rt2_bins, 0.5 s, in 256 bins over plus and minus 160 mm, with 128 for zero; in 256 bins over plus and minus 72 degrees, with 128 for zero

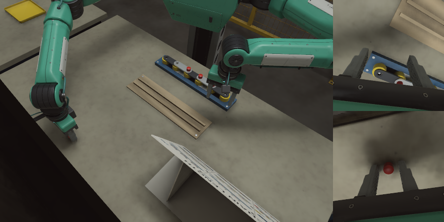R 778 -206 15, 0 0 -100, -30 -96 0, 36. L 458 233 112, -1 -1 -100, 0 -100 1, 70. Base. Camera 1029 284 742, -55 -25 -80, -44 90 2

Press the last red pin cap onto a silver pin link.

0 128 129 136 128 128 128 237 128 128 128 128 128 128 94 128 128 128
